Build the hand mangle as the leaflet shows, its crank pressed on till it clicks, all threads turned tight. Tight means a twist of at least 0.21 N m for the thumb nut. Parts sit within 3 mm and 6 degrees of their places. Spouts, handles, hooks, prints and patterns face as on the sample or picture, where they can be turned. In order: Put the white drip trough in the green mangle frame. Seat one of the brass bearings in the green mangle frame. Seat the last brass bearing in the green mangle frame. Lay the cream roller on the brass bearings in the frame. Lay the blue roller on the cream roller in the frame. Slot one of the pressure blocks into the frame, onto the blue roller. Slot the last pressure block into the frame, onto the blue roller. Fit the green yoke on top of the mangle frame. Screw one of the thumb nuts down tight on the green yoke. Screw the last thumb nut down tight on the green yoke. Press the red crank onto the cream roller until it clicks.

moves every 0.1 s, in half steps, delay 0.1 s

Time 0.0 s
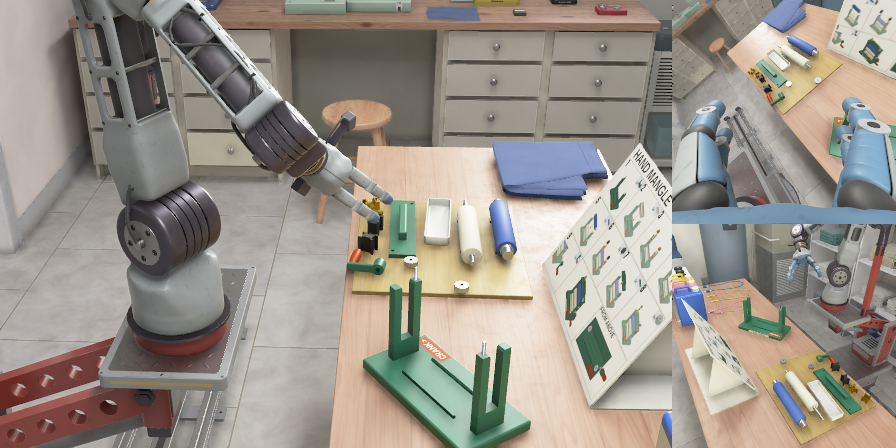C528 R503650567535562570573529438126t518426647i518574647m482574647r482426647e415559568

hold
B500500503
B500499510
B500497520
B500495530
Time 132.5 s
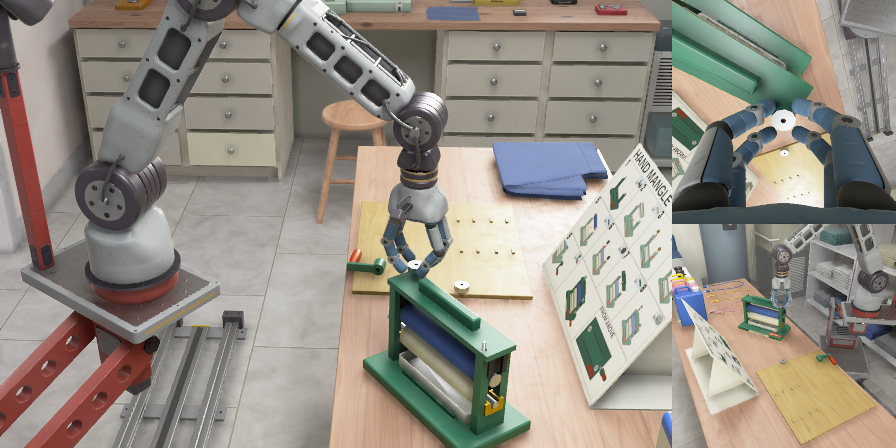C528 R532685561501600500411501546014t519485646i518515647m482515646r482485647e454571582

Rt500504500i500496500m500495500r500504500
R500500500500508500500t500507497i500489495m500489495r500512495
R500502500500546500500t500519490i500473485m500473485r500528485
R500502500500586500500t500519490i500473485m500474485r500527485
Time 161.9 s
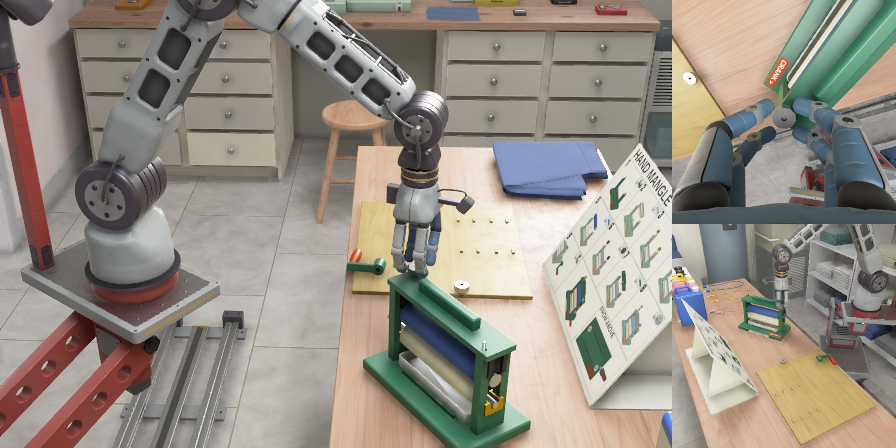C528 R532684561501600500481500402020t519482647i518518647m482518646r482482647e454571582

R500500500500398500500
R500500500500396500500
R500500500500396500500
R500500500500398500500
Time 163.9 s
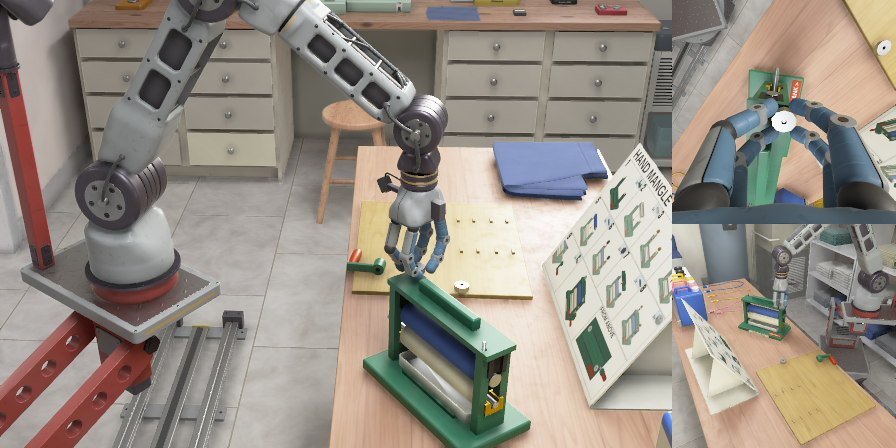C528 R532686561501600500575499567008t519488647i518512647m482514646r482487647e455571582

R500500500500508500500t500508497i500488495m500489496r500512495
R500500500500544500500t500516492i500476488m500477489r500524488
R500500500500584500500t500499500i500501500m500500501r500501500
R500500500500602500500t499496502
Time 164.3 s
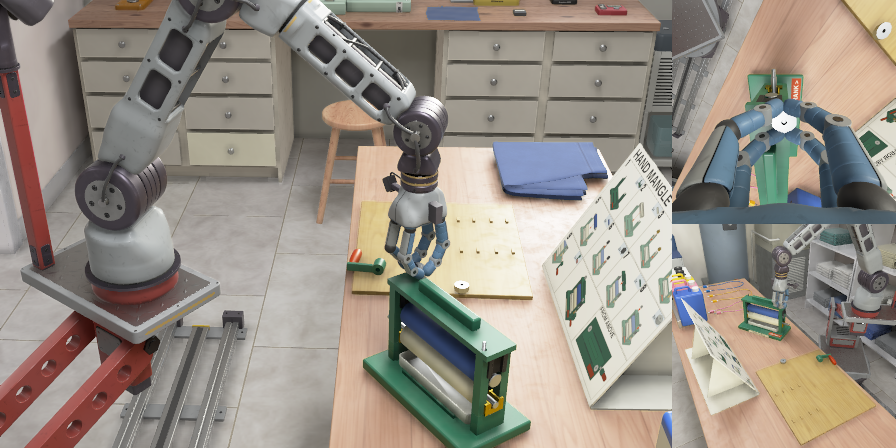C528 R532686561501600500592499540000t519493645i518506645m482508645r482494645e455571582

R500498500500600500500t499495502i500506502r500495502
R500500500500564500500t499497502i500505502m500502502r500495502
hold
Rt500501500i500504502m500501500r500496502
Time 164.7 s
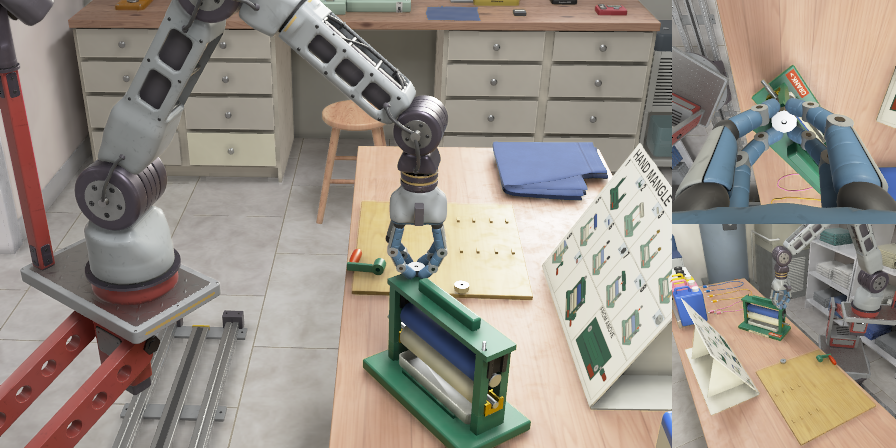C528 R532686561501600500600499493007t518488648i518511647m482512648r482489647e455571582

Rm500499499r500497501
R500500500500506500500
R500500500500540500500
R500500500500574500500i500499500
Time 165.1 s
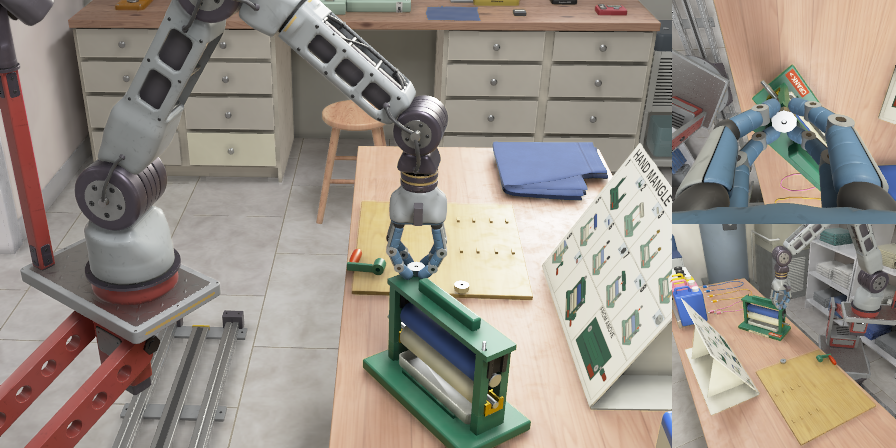C528 R532686561501600500598499481008t518489647i518513648m482511647r482487648e455571582

R500500500500590500500i500498499r500502500
R500500500500586500500t500501499r500502499
R500500500500554500500i500498499r500502499
hold
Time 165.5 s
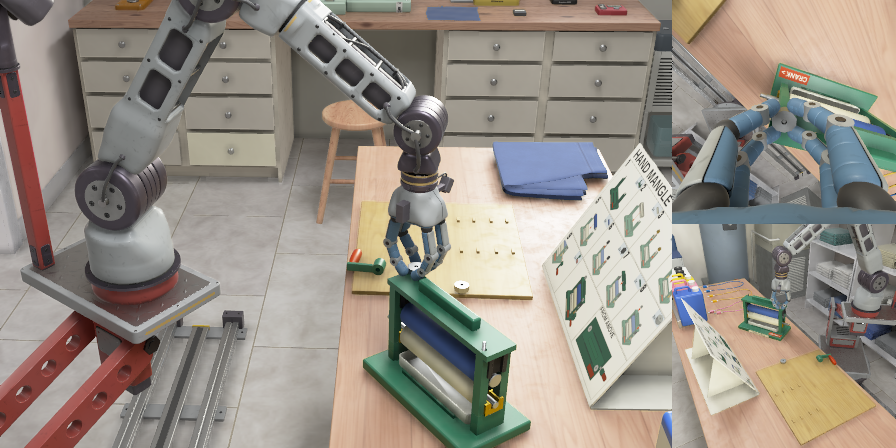C528 R532686561501600500572499430006t518489646i518511647m482511647r482489647e455571582

hold
R500500500500500500500t500501500r500501500
hold
R500500500500506500500
R500500500500538500500
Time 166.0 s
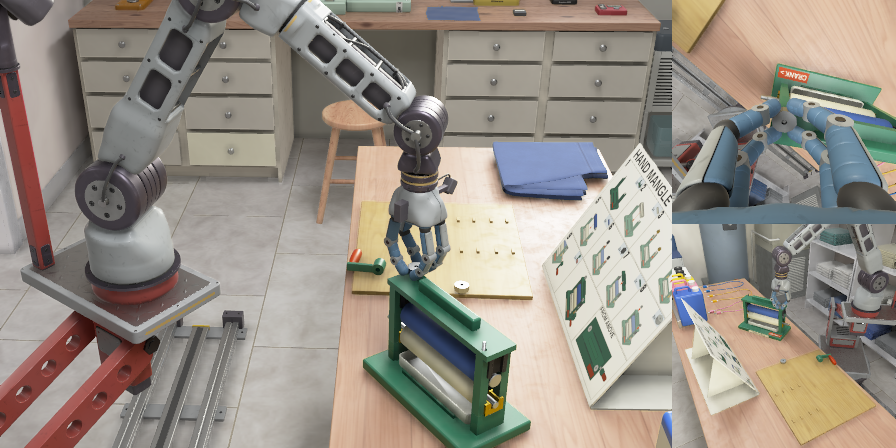C528 R532686561501600500571499429006t518490647i518511647m482511647r482489647e455571582

R500500500500574500500i500499499
R500500500500590500500
R500500500500586500500
R499500499500554500500
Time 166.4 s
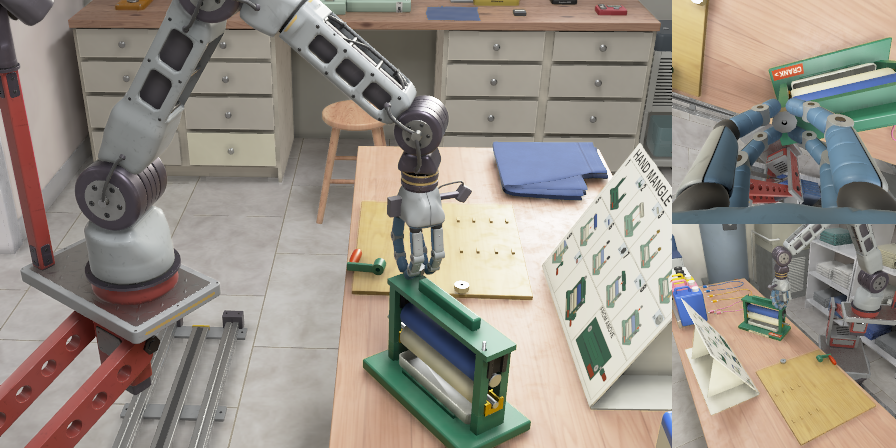C528 R532686561501600500519500402005t518489647i518510646m482512647r482490647e455571582

R500500500500520500500m500498499r500500499
R500500500
Rm500498499
R500500500500506500500m500498499
